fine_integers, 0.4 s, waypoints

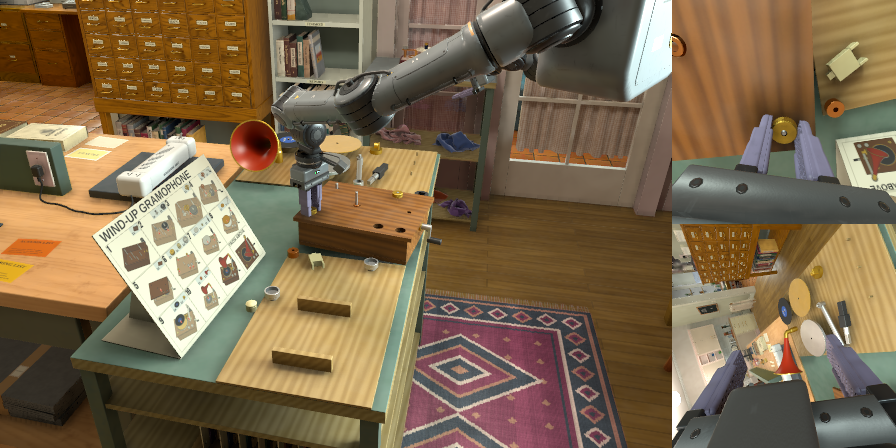R 505 -258 345, 88 -2 -47, -47 -7 -88, 94. L 563 266 107, -1 0 -100, -7 100 0, 28. Base. Camera -389 1195 798, 60 -64 -49, -73 -68 -1
50533,-25780,34501,-16178,15316,-9883,9400,56301,26640,10699,1163,-31344,-52,2798,0,0,0

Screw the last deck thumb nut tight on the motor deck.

50538,-25823,34514,-16183,15315,-9888,9400,56287,26480,10428,-12468,-28796,-21,2344,-8,5,2
